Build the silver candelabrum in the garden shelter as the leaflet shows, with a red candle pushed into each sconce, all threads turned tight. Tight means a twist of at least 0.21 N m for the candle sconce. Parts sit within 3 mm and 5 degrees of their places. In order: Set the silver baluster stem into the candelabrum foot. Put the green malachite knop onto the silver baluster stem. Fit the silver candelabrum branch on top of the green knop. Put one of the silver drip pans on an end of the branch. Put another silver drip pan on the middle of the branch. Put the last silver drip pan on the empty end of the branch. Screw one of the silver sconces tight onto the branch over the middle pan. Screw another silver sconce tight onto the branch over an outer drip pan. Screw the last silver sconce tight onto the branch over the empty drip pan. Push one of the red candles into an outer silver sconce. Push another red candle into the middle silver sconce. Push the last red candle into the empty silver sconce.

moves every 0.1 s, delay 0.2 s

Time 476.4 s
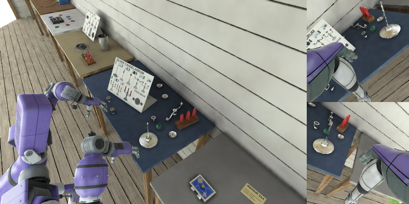C544 R464698359500600500590500543096t515488623i521606624m504606625r487607622e439684281 L408712444500600500410500457096t515512623i521394624m504394625r487393622e333696478

hold
Lm500502500
Li498500500m500519499r500511501
Li496500500m500544485r500542494
Li495500500m501554462r502563467
Lm502539457r503549448
Li498500500m502516470r502521457
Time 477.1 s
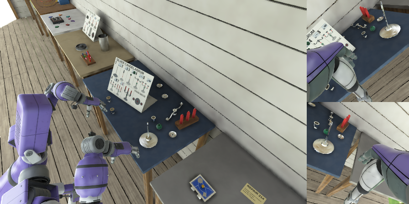C544 R464698359500600500590500543096t515488623i521606624m504606625r487607622e439684281 L408712444500600500410500457085t515512623i518395624m504429616r487425619e333696478

Lm501504488r501502478
Lm500501494r500500492
Lm500500496
R500498500 L500498500m500500497
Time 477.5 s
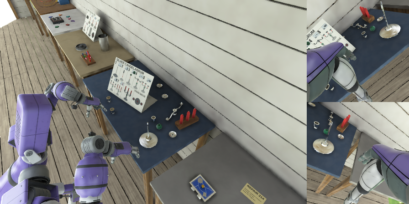C544 R464698359500600500590500543096t515488623i521606624m504606625r487607622e439684281 L408712444500600500410500457072t515512623i515395624m506456578r490460568e333696478

R500494500e502500502 L500494500e503500500
R499489500e503497504 L500489500e505498500
R499485500e502492504 L500485500e505493500
R499480500e502489504 L499481500e506490499
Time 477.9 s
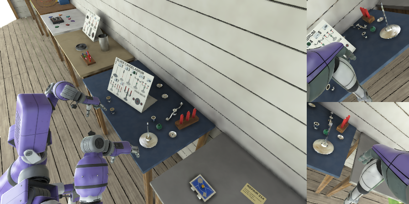C544 R463696359500600500590500543096t515488623i521606624m504606625r487607622e440684281 L408710444500600500410500457072t515512623i515394624m506456575r490460566e334696478

R500476500e502485505 L500476500e507487499
R500475500500500499500e500483504 L500475500e506484499
R500480500e500484502 L500480500e503486499
R500480500e499483502 L500480499500500499500e502485499
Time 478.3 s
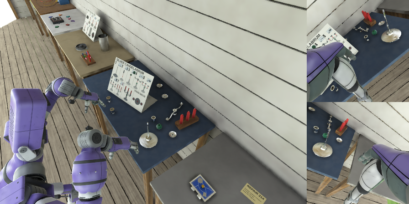C544 R463687359500600500590500543096t515488623i521606624m504606625r487607622e440679283 L408701444500600500410500457072t515512623i515394624m506456575r490460566e337692477

R500480500e499483502 L500480500e501484499
R500482500e499484501 L500482500e502485499
R500480500e499482501 L500480500501500500500e502483498
R500478500e498480501 L500478500e502481498
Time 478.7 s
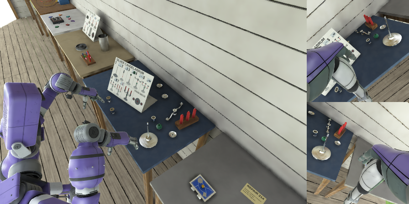C544 R463678359501600500590499543096t515488623i521606624m504606625r487607622e440671284 L408692444501600500410501457072t515512623i515394624m506456575r490460566e338685477

R499479500e498481501 L499479500e501482498
R499480500e498482500 L499480500e500483498
R500478500e497480500 L500479500e499481498
R500481500e497482499 L500481500e499482498
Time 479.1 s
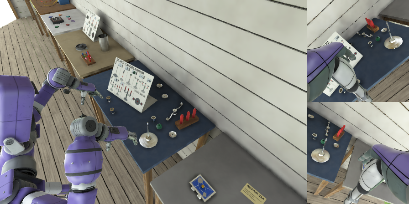C544 R463669359501600500590499543096t515488623i521606624m504606625r487607622e439663285 L408683444501600501410501457072t515512623i515394624m506456575r490460566e338677476

R499483500e497483499 L500482499e499484498
R499478500501500499500e496479499 L500478499500500499500e499481497
R500477500e495478499 L500478500e497479497
R500479499e495479499 L499480500e497480497
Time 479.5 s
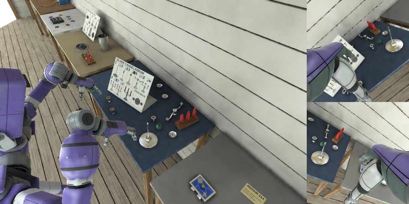C544 R463660358501600500590499543096t515488623i521606624m504606625r487607622e438655285 L408674444501600500410501457072t515512623i515394624m506456575r490460566e338669475

R500484499e496483500 L499484500e498484497
R499483500e495483500 L500483500e498485496
R499481500e494479499 L500481500e497482495
R500480500e492477499 L500480500e495480495
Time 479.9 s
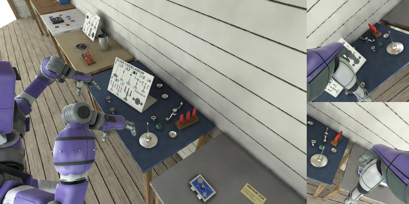C544 R463651358501600501590498543096t515488623i521606624m504606625r487607622e436646285 L408666444502600500410502457072t515512623i515394624m506456575r490460566e337661474

R501482500e492479500 L500482500e496481494
R501485500e491481500 L500484500e496484493
R501489501500500501500e489482499 L501489501500500501500e493485493
R502494501e491486500 L502494501e495490493
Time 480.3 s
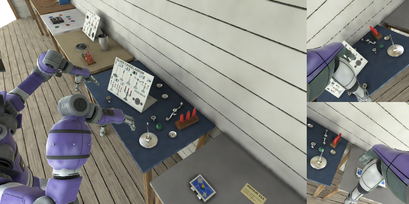C544 R463643358502600501590498543096t515488623i521606624m504606625r487607622e433637285 L408657444502600500410502457072t515512623i515394624m506456575r490460566e336653471

R503502501499500501500 L502501501499500501500e500500496
R502504501 L502503500
hold
hold
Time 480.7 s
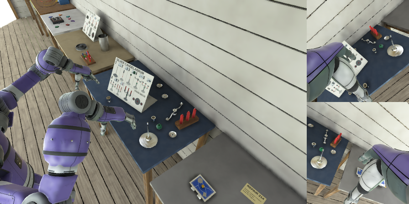C544 R464642359499600500590501543096t515488623i521606624m504606625r487607622e430632284 L408656444500600499410499457072t515512623i515394624m506456575r490460566e334650469

R499497499
L499499500
R500499500 B502501501
B508504502
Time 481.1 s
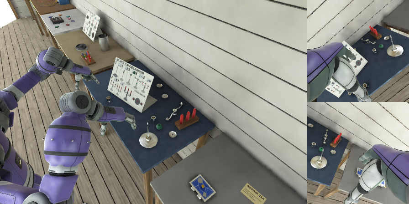C544 R464642359500600500590500543096t515488623i521606624m504606625r487607622e430632285 L408656444500600499410500457072t515512623i515394624m506456575r490460566e335650469

B516509503
B524513504
B532517506
B538520508
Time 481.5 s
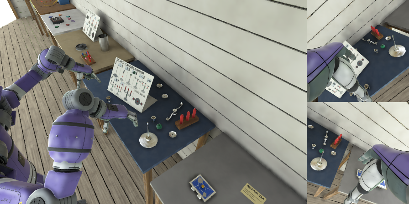C544 R466641363500600500590500544096t515488623i521606624m504606625r487607622e432632288 L410656448501600500410500457072t515512623i515394624m506456575r490460566e336650472

B544523509
B550526510
B554529511
B557531512
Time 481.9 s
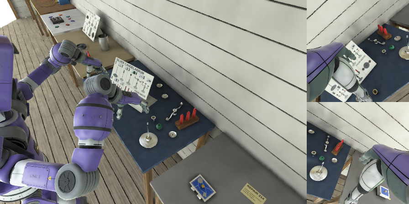C544 R477641382500600500589500546096t515488623i521606624m504606625r487607622e444632305 L420656466501600500411500455072t515512623i515394624m506456575r490460566e344650486

B558532513
B562533513
B562533513
B562533513
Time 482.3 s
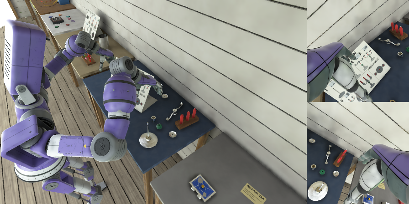C544 R493641411500600500587500549096t515488623i521606624m504606625r487607622e462632331 L432656493500600500413500451072t515512623i515394624m506456575r490460566e355650509

B560532513
B558531512
B555530511
B551528510
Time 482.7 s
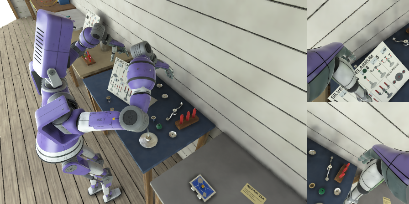C544 R509642442500600500585500553096t515488623i521606624m504606625r487607622e481632361 L445656521500600499415500448072t515512623i515394624m506456575r490460566e367650535

B545524509
B540521509
B534518507
B527515506
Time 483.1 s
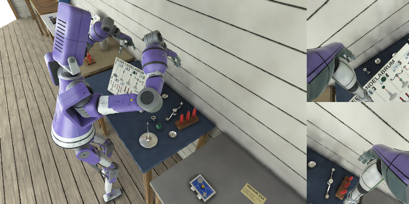C544 R520642468500600500583500555096t515488623i521606624m504606625r487607622e495632387 L454656545500600499416500445072t515512623i515394624m506456575r490460566e376650557

B520511504
B513506503
hold
hold
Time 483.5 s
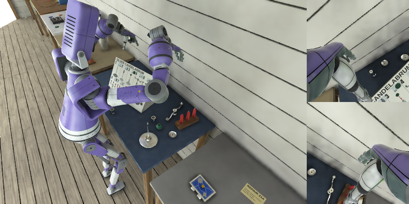C544 R525642481500600500583500556096t515488623i521606624m504606625r487607622e503632401 L458656557500600499417500444072t515512623i515394624m506456575r490460566e380650569

hold
hold
hold
hold
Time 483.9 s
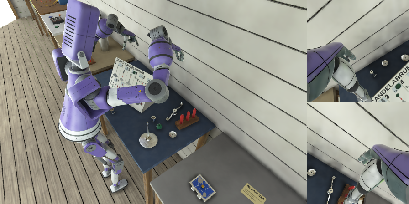C544 R525641480500600500582500557096t515488623i521606624m504606625r487607622e503632402 L457655556501600500417500444072t515512623i515394624m506456575r490460566e381650569

hold
hold
hold
hold
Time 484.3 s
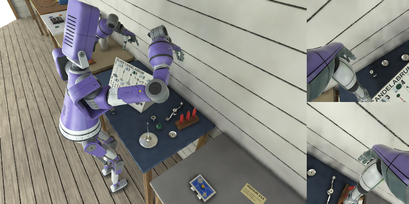C544 R525641481500600500582500557096t515488623i521606624m504606625r487607622e504632402 L458656556500600500417500444072t515512623i515394624m506456575r490460566e381650570

hold
B499503494
B498509484
B497515472
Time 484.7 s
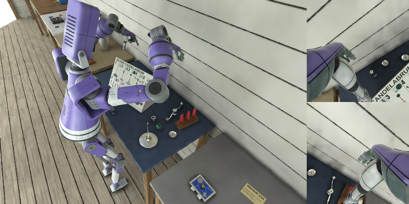C544 R525641481500600500583500556096t515488623i521606624m504606625r487607622e504632402 L458656556500600500417500444072t515512623i515394624m506456575r490460566e381650570

B496521462
B495526454
B495531446
B495533441
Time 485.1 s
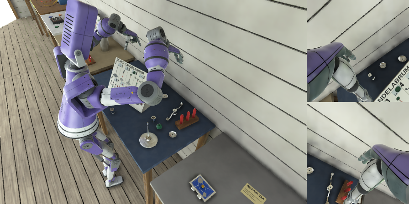C544 R523641474500600500587500549096t515488623i521606624m504606625r487607622e496632399 L462656555500600500412500452072t515512623i515394624m506456575r490460566e386650575

B494535437
B494535438
B494534439
B495532442
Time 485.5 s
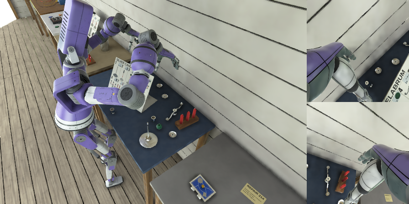C544 R515641462500600500595500532096t515488623i521606624m504606625r487607622e475632393 L471656553500600499405500469072t515512623i515394624m506456575r490460566e398650585

B495530445
B496526453
B496520463
B497515472
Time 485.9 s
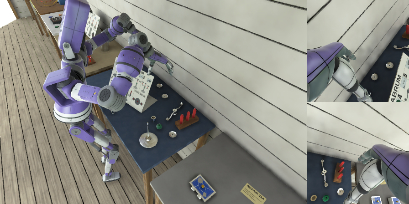C544 R506641452500600500599500515096t515488623i521606624m504606625r487607622e454632390 L478656549500600499401500485072t515512623i515394624m506456575r490460566e413650594

B498509484
hold
hold
hold
